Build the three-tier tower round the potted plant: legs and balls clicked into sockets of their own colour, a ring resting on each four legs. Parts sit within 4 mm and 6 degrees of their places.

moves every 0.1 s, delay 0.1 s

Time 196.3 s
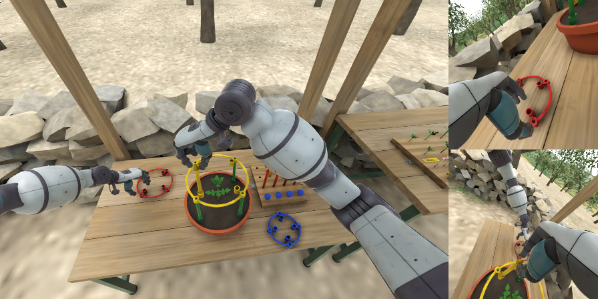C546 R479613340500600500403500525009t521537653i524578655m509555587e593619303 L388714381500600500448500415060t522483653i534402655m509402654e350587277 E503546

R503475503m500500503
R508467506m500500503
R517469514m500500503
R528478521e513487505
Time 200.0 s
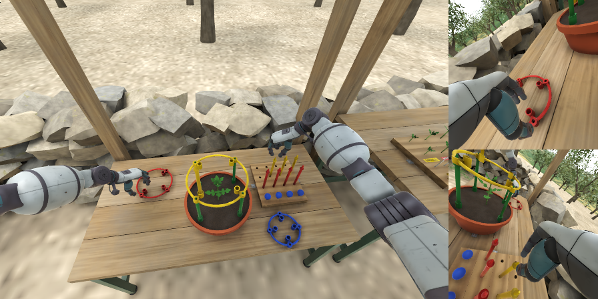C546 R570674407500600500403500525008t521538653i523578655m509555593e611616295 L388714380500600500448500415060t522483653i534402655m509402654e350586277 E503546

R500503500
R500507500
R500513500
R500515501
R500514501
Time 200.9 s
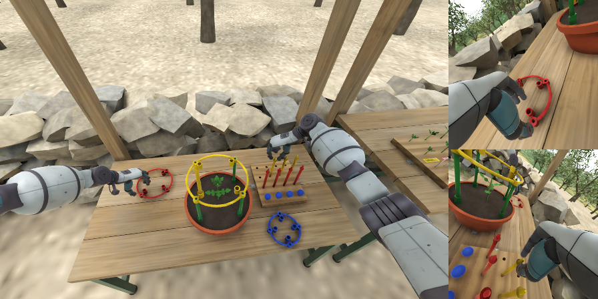C546 R570681407500600500403500525008t521538653i523578655m509555593e609617295 L388714380500600500448500415060t522483653i534402655m509402654e350586277 E503546

Rt500503500i500498500
Rt500505500i500496500
hold
Rt500504500i501496500
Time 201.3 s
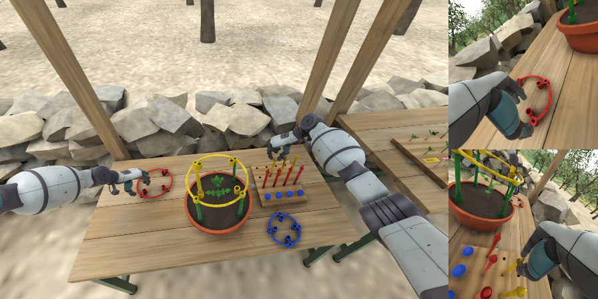C546 R570681407500600500403500525004t521541653i524576655m509555593e609617295 L388714380500600500448500415060t522483653i534402655m509402654e350586277 E503546

Rt500504500i501496500
Rt500504500i501496500
Rt500504500i500496500
Rt500501500i500499500
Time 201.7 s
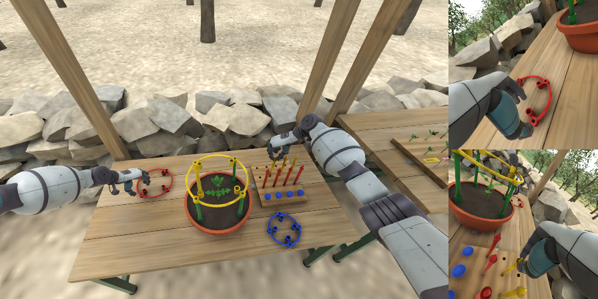C546 R570681408500600500403500525000t522545653i525572655m509555593e609617295 L388714380500600500448500415060t522483653i534402655m509402654e350586277 E503546

Rt500504498i500496498m500500499
Rt501507497i501493497m500499496
R500497500t501509497i501492497
R500490500m500500496
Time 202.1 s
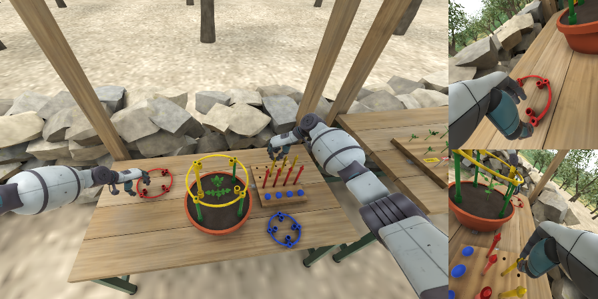C546 R570681407500600500403500525000t522546653i524571654m509554590e609617295 L388714380500600500448500415060t522483653i534402655m509402654e350586277 E503546

R499478500m500500496
R498465500t501507498m500500496
R493454499m500500496
R486448497
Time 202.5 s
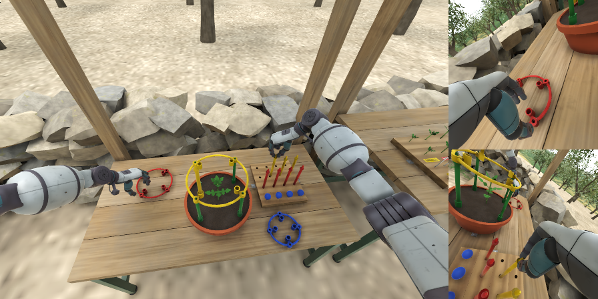C546 R569671407500600500403500525000t521546653i524571654m509554585e612615295 L388714380500600500448500415060t522483653i534402655m509402654e349586277 E503546

R478447495m500500496
R473448495e504488507
R469450495m500500497e501487510
R467451496m500501498
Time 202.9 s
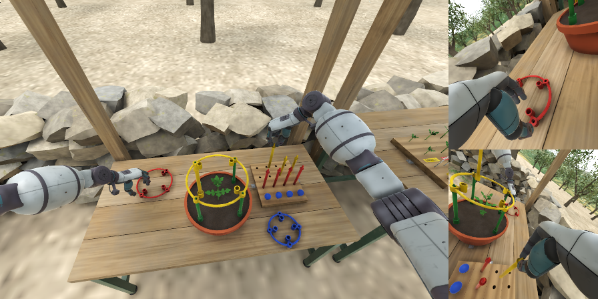C546 R560649406500600500403500525000t521546653i524571654m509554581e615610298 L388714380500600500448500415060t522483653i534402655m509402654e350587277 E503546

R465453495
R465452495
R464452495
R463454494
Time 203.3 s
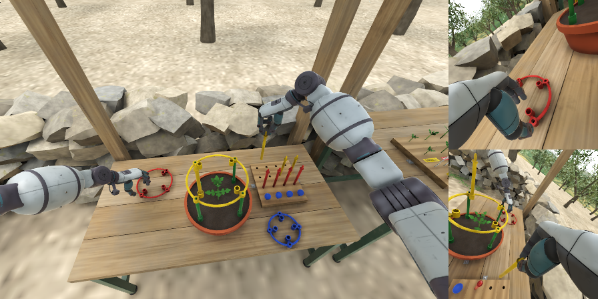C546 R546629404500600500403500525000t521546653i524571654m509555580e611606303 L388714380500600500448500415060t522483653i534402655m509402654e350587277 E503546

R461457492
R458459490
R456463488
R453467485
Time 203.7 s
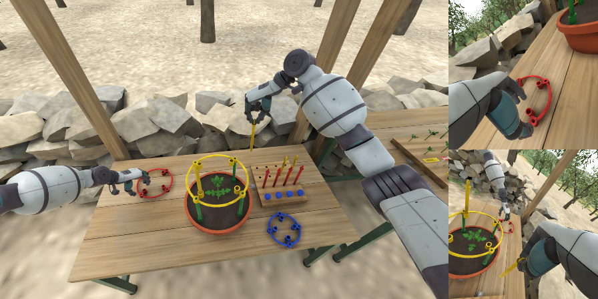C546 R529612400500600500403500525000t521546653i524571654m509555580e605602310 L388714380500600500448500415060t522483653i534402655m509402654e350587277 E503546

R452472483
R449477480
R448485478
R447492476
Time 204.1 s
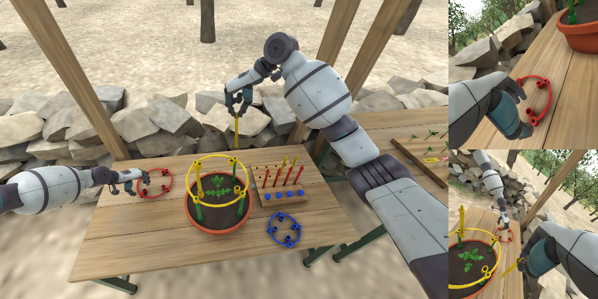C546 R509601393500600500403500525000t521546653i524571654m509555580e596600315 L388714380500600500448500415060t522483653i534402655m509402654e350587277 E503546

R447497474
R448501473
R451507473
R455509475
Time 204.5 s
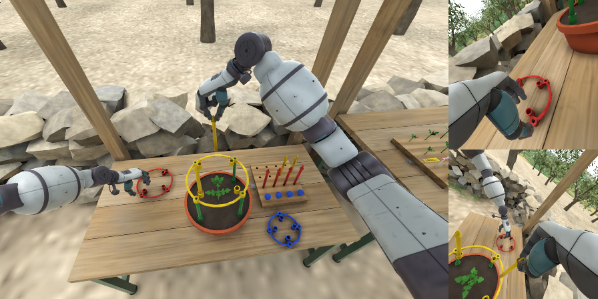C546 R487600383500600500403500525000t521546653i524571654m509555580e586603317 L388714380500600500448500415060t522483653i534402655m509402654e350587277 E503546

R464509480
R476507487
R488504493
hold
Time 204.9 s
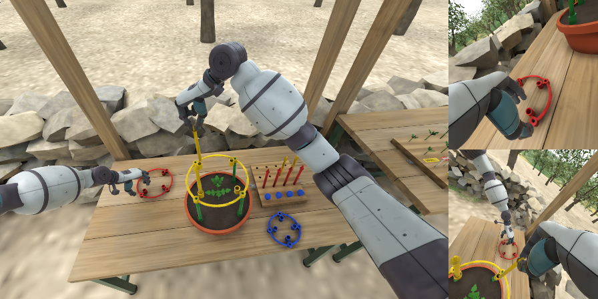C546 R474604375500600500403500525000t521546653i524571654m509555580e580606317 L388714380500600500448500415060t522483653i534402655m509402654e350587277 E503546

R500500499
hold
hold
hold
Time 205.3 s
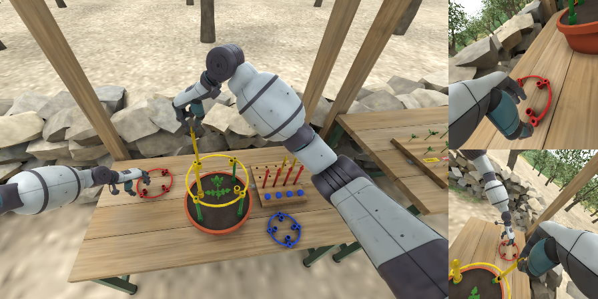C546 R474604375500600500403500525000t521546653i524571654m509555580e580606317 L388714380500600500448500415060t522483653i534402655m509402654e350587277 E503546

hold
hold
R502503501
R503506501
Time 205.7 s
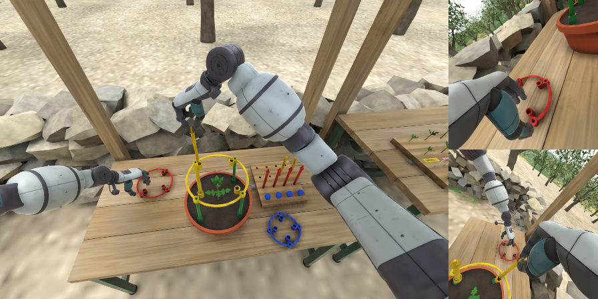C546 R474604375500600500403500525000t521546653i524571654m509555580e580606317 L388714380500600500448500415060t522483653i534402655m509402654e350587277 E503546

R502509501
R501509500
R500509500
R500508500
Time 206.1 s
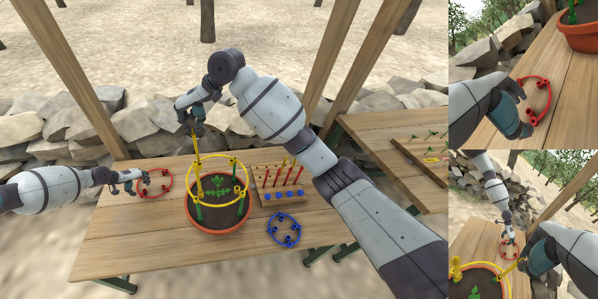C546 R474607375500600500403500525000t521546653i524571654m509555580e581608316 L388714380500600500448500415060t522483653i534402655m509402654e350587277 E503546

R500507500
R501506500
R501504499
hold
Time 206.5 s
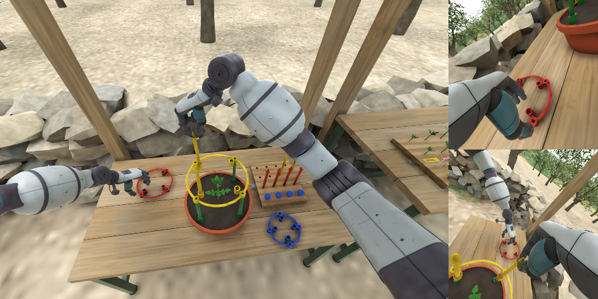C546 R475610375500600500403500525000t521546653i524571654m509555580e581609315 L388714380500600500448500415060t522483653i534402655m509402654e350587277 E503546

R500500500
hold
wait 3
R501503499
R502506499
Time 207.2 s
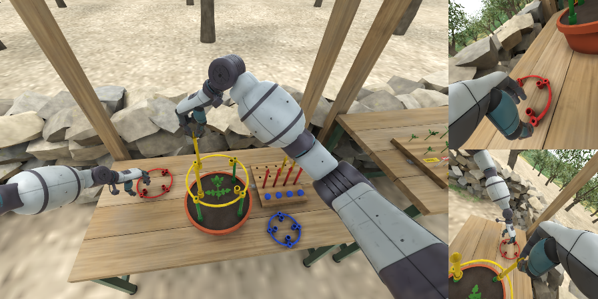C546 R475610375500600500403500525000t521546653i524571654m509555580e581610314 L388714380500600500448500415060t522483653i534402655m509402654e350587277 E503546

R503510499
R502511499
R501512499
R500514500
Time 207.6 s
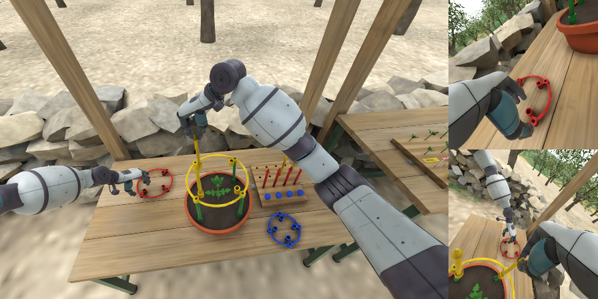C546 R476613375499600500403499525000t521546653i524570654m509555580e582611313 L388714381500600500448500415060t522483653i534402655m509402654e350587277 E503546

R500516501
R501518501
R501518501
hold
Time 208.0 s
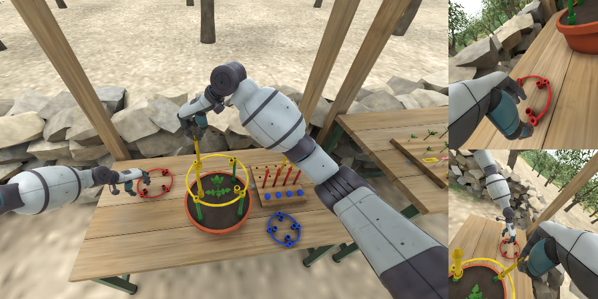C546 R475614376498600501403498525000t521546653i525569653m509555580e582612314 L388715381500600500448500415060t522483653i534402655m509402654e350587278 E503546

R501518501
hold
R501517501
R501513501
R501507501
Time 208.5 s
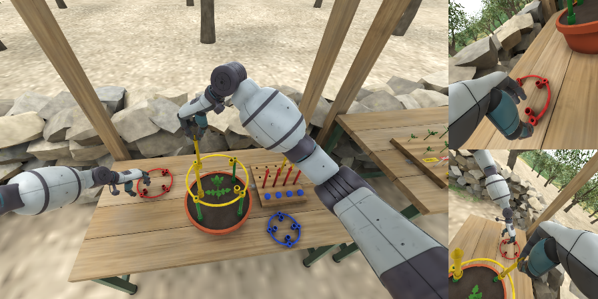C546 R475614375498600501403498526000t521546653i525569653m509555580e582612314 L388715381500600500448500415060t522483653i534402655m509402654e350587278 E503546

R501502501499500498500
R501498501t501506499i501495499
R500498500t500502499i500498499
R500498499t500500499i500500499
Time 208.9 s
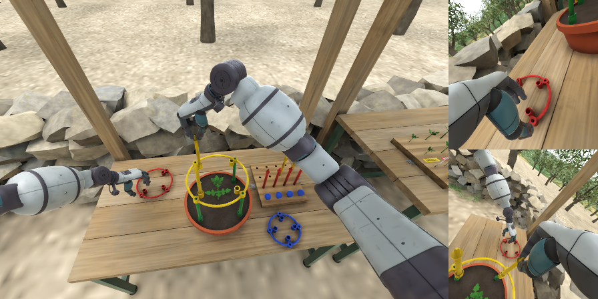C546 R476613374500600500403500526000t521545653i525570654m509555579e582611313 L388714380500600500448500415060t522483653i534402655m509402654e349586277 E503546

Rt500499500
Ri500501500
Rt500499500i500501500
Rt500497499i499503500
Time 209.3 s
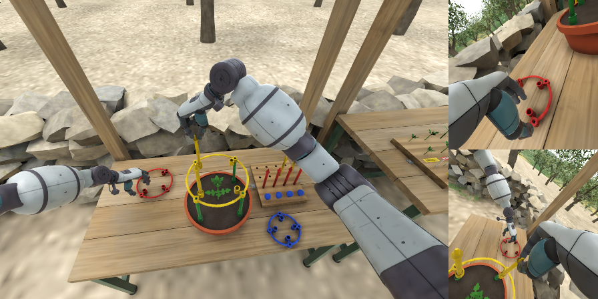C546 R476613375500600500403500526000t521544653i524571654m509555579e582611314 L388714381500600500448500415060t522483653i534402655m509402654e349586277 E503546

Rt500498500i499503500
Rt500497500m500500502
Rt501497501i500502501m500499506
R500500500i500503501m500499505
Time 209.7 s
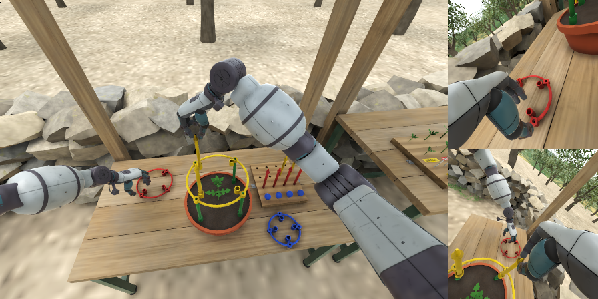C546 R476613375500600500403500526004t521541653i524574654m509555581e582611314 L388714381500600500448500415060t522483653i534402655m509402654e350586277 E503546

R500496500m500500509
R501488500t500499500m500500507
R504476502i499501500m500500506
R510467504
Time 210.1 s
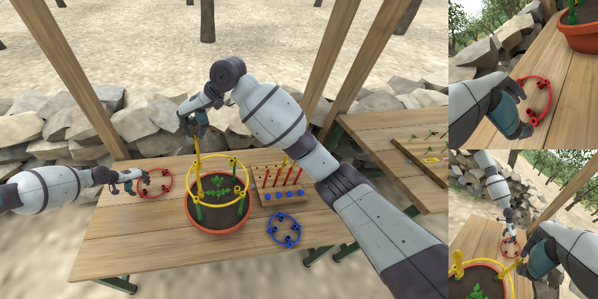C546 R476610375500600500403500526007t521539653i524577655m509554590e582608315 L388714380500600500448500415060t522483653i534402655m509402654e350586277 E503546

R523468508m500500502
R535477512
R546492515
R551505517
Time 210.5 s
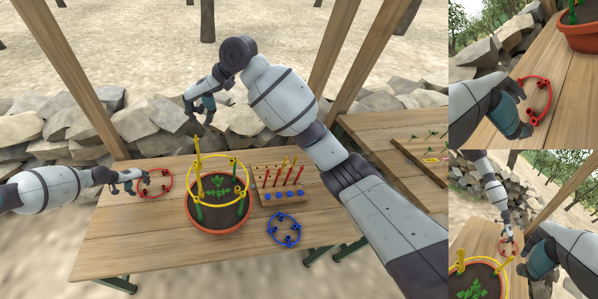C546 R487598378500600500403500526007t521538653i523578655m509554593e589603316 L388714380500600500448500415060t522483653i534402655m509402654e350587277 E503546

R552518517
R550524517
R547529516
R545532515
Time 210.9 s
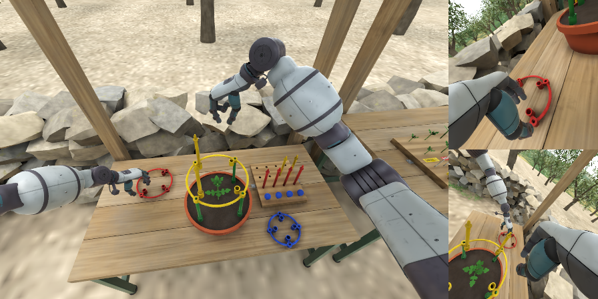C546 R507605385500600500403500525007t521538653i523578655m509554593e601605309 L388714380500600500448500415060t522483653i534402655m509402654e349586277 E503546

R544535514
R543536514
R542537514
R541538513
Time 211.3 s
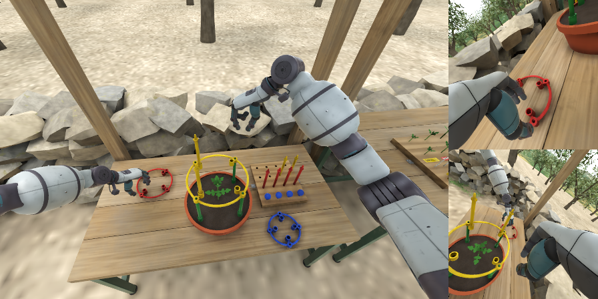C546 R526619391500600500403500525007t521538653i523578655m509554593e609609302 L388714380500600500448500415060t522483653i534402655m509402654e349587277 E503546

R540539513
R539540512
R540539513
R540540513
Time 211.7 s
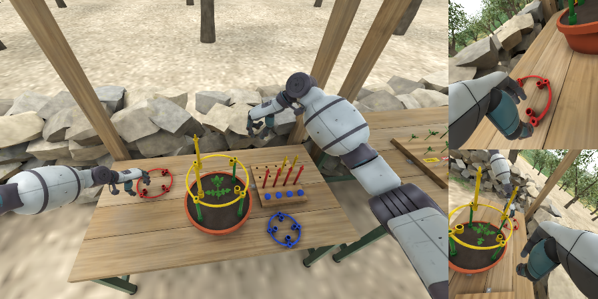C546 R542635396500600500403500525007t521538653i523578655m509554593e614612296 L388714380500600500448500415060t522483653i534402655m509402654e350587277 E503546

R540539513
R539539512
R540539512
R541539513
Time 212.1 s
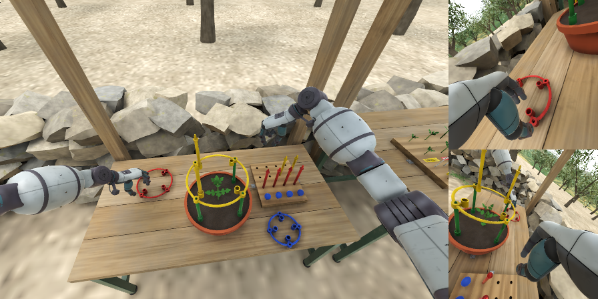C546 R559651401500600499403500525007t521538653i523578655m509554593e616613294 L388714380500600500448500415060t522483653i534402655m509402654e350587277 E503546

R541538514
R540537513
R538533512
R534528511
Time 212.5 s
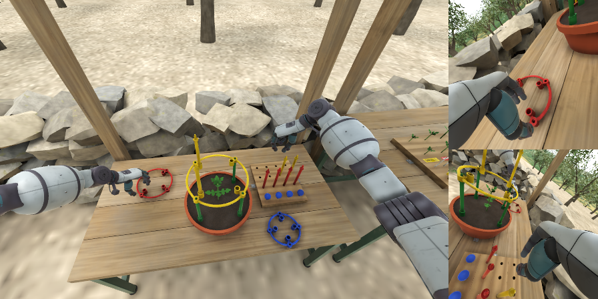C546 R575667406500600499403500525007t521538653i523578655m509554593e615613295 L388714380500600500448500415060t522483653i534402655m509402654e350587277 E503546

R524520508
R514513505
R506505502
R502501501
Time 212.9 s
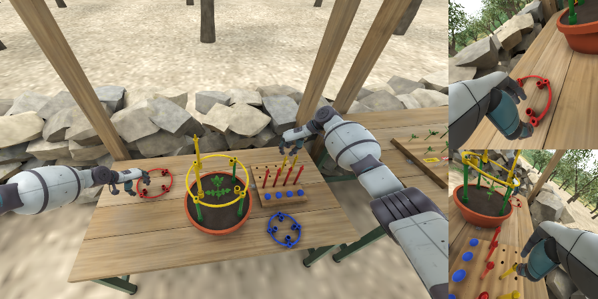C546 R585674409500600499403500525007t521538653i523578655m509554593e613612297 L388714380500600500448500415060t522483653i534402655m509402654e350587277 E503546

hold
hold
hold
hold
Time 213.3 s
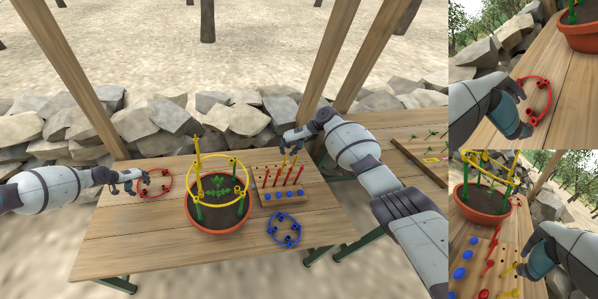C546 R585674409500600500403500525007t521538653i523578655m509554593e613612297 L388714380500600500448500415060t522483653i534402655m509402654e350587277 E503546

hold
R500503500
R500507500
R500513500
R500515500
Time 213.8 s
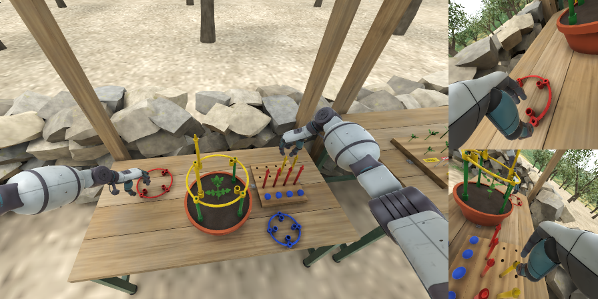C546 R585677409500600500403500525007t521538653i523578655m509554593e612613297 L388714380500600500448500415060t522483653i534402655m509402654e350587277 E503546

R500514500
R500510500
R500505500
hold
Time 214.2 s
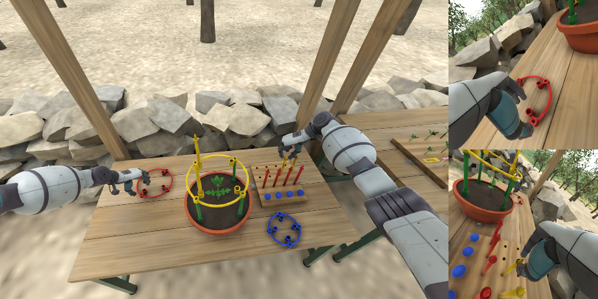C546 R585681409500600500403500525007t521538653i523578655m509554593e611614297 L388714380500600500448500415060t522483653i534402655m509402654e350587277 E503546

hold
Rt500503500i500498500
Rt500505500i500496500
hold
Rt500504500i501496500
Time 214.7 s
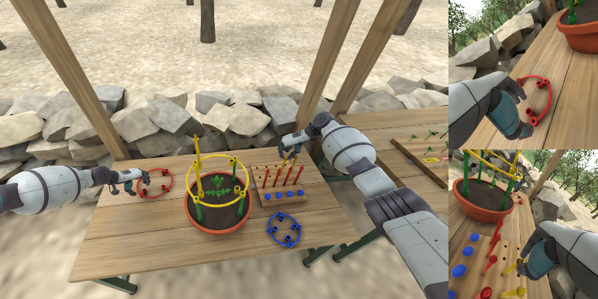C546 R585681409500600500403501525002t521542653i524574655m509554593e611614297 L388714380500600500448500415060t522483653i534402655m509402654e350587277 E503546

Rt500504500i501496500
Rt500504500i501496500
Rt500504500i500496500
Rt500502499i500498499
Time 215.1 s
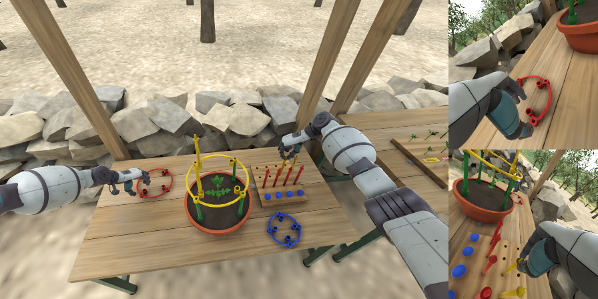C546 R585681409500600500403500525000t521545654i524571655m509554593e611614297 L388714380500600500448500415060t522483653i534402655m509402654e350587277 E503546

Rt500505498i500495498m500500497
Rt501509497i501492497m500499496
R500497500
R500491500i501492497m500500496e506496499
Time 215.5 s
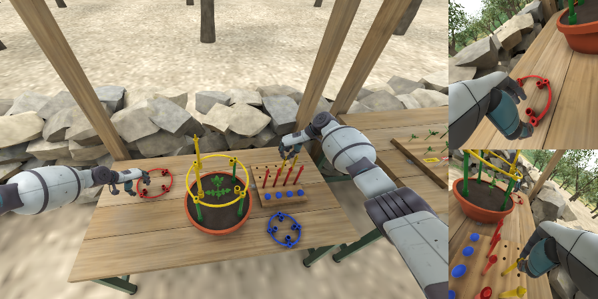C546 R585681409500600500403500525000t521546653i524571655m509553589e611614297 L388714380500600500448500415060t522483653i534402655m509402654e350587277 E503546

R500480500m500500496
R499467500m500500496
R494456499m500500496
R488449497
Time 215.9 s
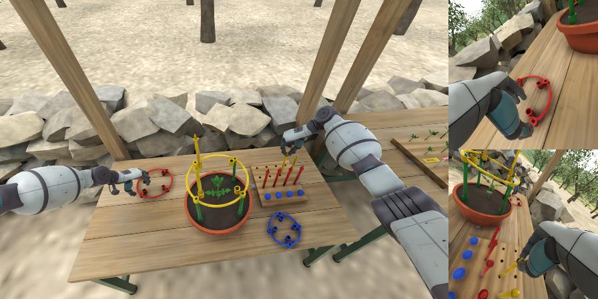C546 R584669409501600500403501525000t521546653i524571654m509554584e615611296 L388714380500600500448500415060t522483653i534402655m509402654e349586277 E503546

R482448495i501492498m500500496
R478448493
R474450490m500501497
R473451488e508491500
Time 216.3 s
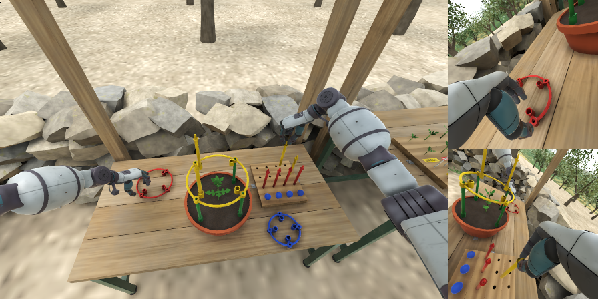C546 R575648407501600500403501526000t521546653i524571655m509554580e619608296 L388714380500600500448500415060t522483653i534402655m509402654e350587277 E503546

R472453485e508491500
R471454482m500501499
R470456479
R469457477
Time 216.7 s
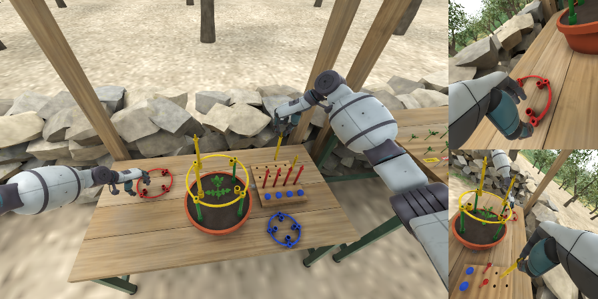C546 R563629399501600500403501526000t521546653i524570655m509555579e622605295 L388715380500600500448500415060t522483653i534402655m509402654e350587277 E503546

R468460474
R468463471
R468466468
R467469465
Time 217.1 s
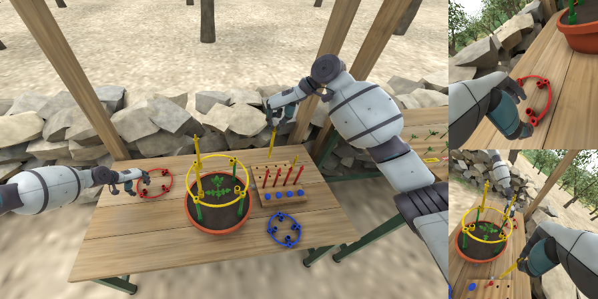C546 R550613388501600501403501526000t521546653i524570655m509556579e623604295 L388714380500600500448500415060t522483653i534402655m509402654e350587277 E503546

R466474462
R465478460
R464482459499499501500
R464487457
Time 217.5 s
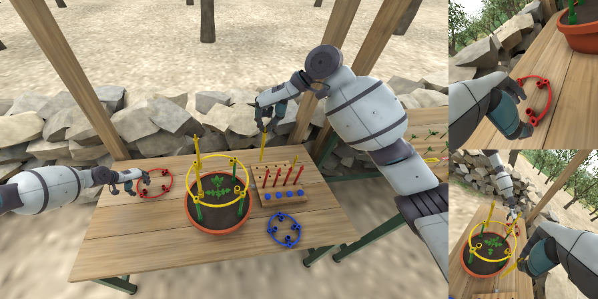C546 R536603372501600501403501525000t521546653i524570655m509556579e623605295 L388714380500600500448500415060t522483653i534402655m509402654e350587277 E503546

R464493456
R464498455
R466502458
R469505462
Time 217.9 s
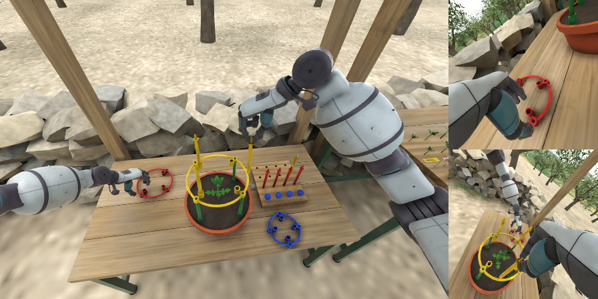C546 R521601354501600501403500525000t521546653i524570655m509556579e621608294 L388714380500600500448500415060t522483653i534402655m509402654e350587277 E503546

R475507471
R482506481
R491503490
R497502496
